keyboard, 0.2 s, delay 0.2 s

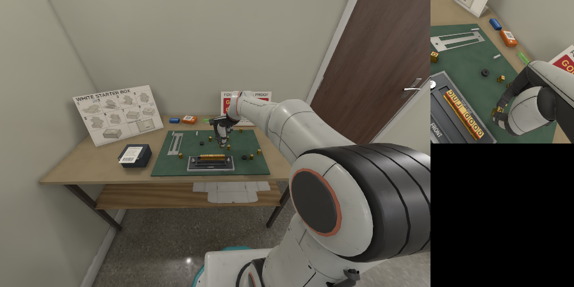R 31 483 584, 3 100 -5, -38 5 92, 0, tips 20 53 176, 23 82 178, 9 64 89, -15 60 80, -31 59 73. Base. Head -3 40. Camera 590, 0 64 77, 100 0 0

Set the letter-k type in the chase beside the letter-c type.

> a38 f1 s14 k1 e8
